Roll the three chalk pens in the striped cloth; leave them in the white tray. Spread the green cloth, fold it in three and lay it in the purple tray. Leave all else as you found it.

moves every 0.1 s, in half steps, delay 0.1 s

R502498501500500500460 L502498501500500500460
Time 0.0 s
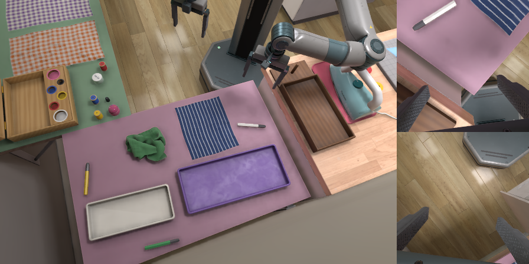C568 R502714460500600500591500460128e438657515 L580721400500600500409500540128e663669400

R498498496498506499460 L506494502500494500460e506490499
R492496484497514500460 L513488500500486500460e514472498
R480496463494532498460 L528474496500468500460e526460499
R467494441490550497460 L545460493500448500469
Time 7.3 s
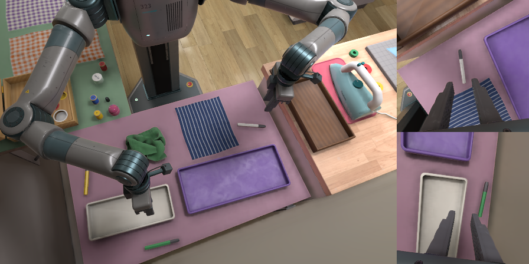C568 R472710265507596472525471407030e391658317 L577698358500600500497500400031e628649424

R409534539506448509500 L492602504
R387542548509436512500 L489626504
R377548556510430513500 L489638504500502500500
R373550558510428513500 L491640506
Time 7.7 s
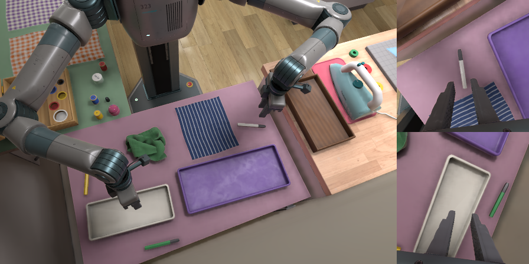C568 R458715271509597478552476418030e378660321 L576715358500600500496500400031e628656425

R373550558510426513500 L491640506500504500500e495564504
R371550556510426513500 L492620507
R371550556510426513500 L494598505
R370550558511426516500 L496560505
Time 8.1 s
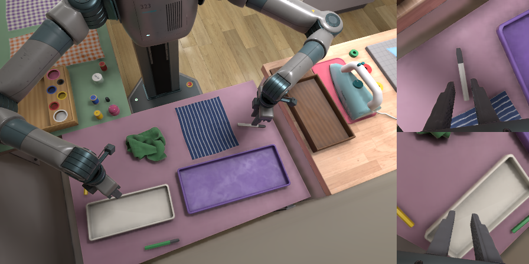C568 R437724279509599487582485445030e360662331 L575737359500600500494500400031e627667425

R370550558511426516500
R371548556509428514500 L499508502
R372550555510430513500
R390552548509438512500
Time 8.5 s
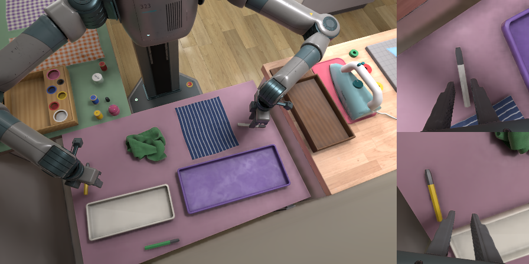C568 R418731287505600494597493477030e346663341 L574742359500600500494500400031e627671426

R411554539507450510500
R445544524504468508500
R470532513502484504500
R491516506
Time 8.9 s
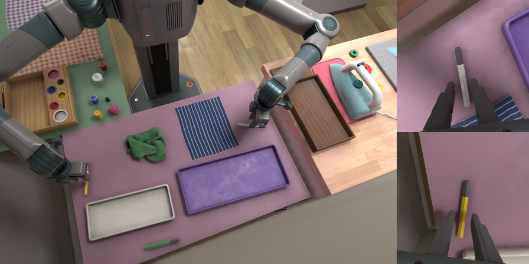C568 R402741294500600500600500509030e338663349 L574743359500600500494500400031e627671426

hold
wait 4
R502498501
R503498502 L503498502
hold
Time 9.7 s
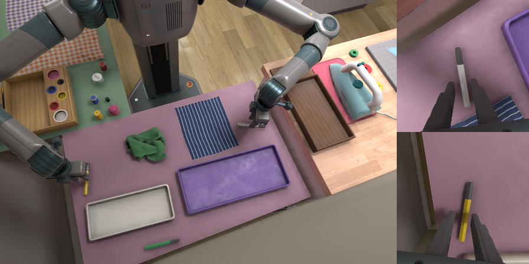C568 R401743294500600500599500510030e337664350 L574743359500600500494500400031e627671426

hold
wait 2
R502500501 L500500503
R503502502 L503504502
R506506502 L506508502
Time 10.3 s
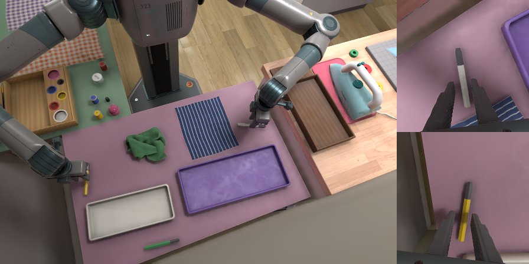C568 R401743294500600500600500510030e337664349 L574742359500600500494500400031e627671426

R506508502 L509510502
R506510502 L509512502
R503510502 L506512502
R503512502 L503514502
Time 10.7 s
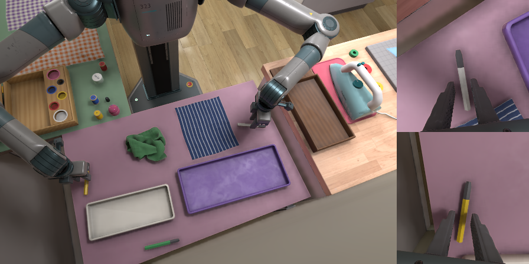C568 R402744294500600500599500510030e338664349 L576744359500600500494500400031e627671427

R500512503 L500514503
R500514503 L500514503
R500512503 L499514502
R500512503 L500512500
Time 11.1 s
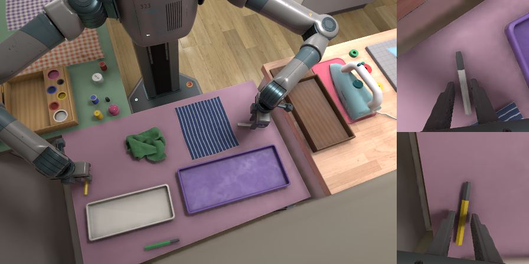C568 R402747294500600500599500510030e338665349 L576747359500600500494500400031e627672427

R502512501 L500512500
R499514502 L502514501
R500514500 L500514503
R499512502 L500514503
